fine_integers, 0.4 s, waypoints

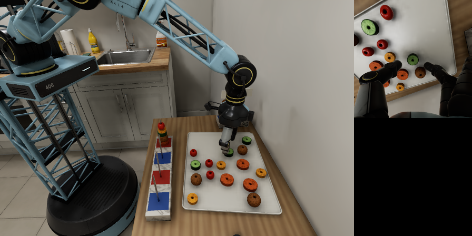R 890 39 66, -2 0 -100, 18 98 0, 57, tips 0 -41 176, 30 124 157, 0 39 178, -30 124 157. Camera 922 -511 546, -33 76 -56, 93 35 -7
89008,3929,6554,-2825,-31124,50,5668,0,-4105,17570,3034,12440,15727,0,3893,17809,-3034,12450,15696

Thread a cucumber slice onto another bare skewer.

89225,3939,6206,-2794,-31276,55,5741,0,-4167,17572,3034,12473,15736,0,3910,17804,-3034,12458,15687
